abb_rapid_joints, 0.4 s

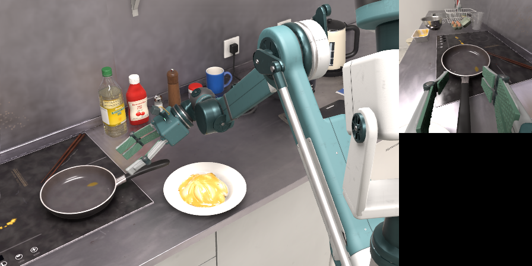R joints 13 46 132 58 88 92, 1010 34 113, 24 82 -53, 96 -28 -1, 95. Torso joints 191. Camera -216 584 1081, 69 -47 -55, -58 -81 -4
MoveAbsJ [13.2,46.4,132.4,58.0,87.5,92.1], vmax, fine, tool0;
g_MoveTo 94.6;
Set_torso [191.3];

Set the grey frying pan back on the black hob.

MoveAbsJ [14.0,41.3,126.3,58.4,88.2,91.6], vmax, fine, tool0;
g_MoveTo 133.8;
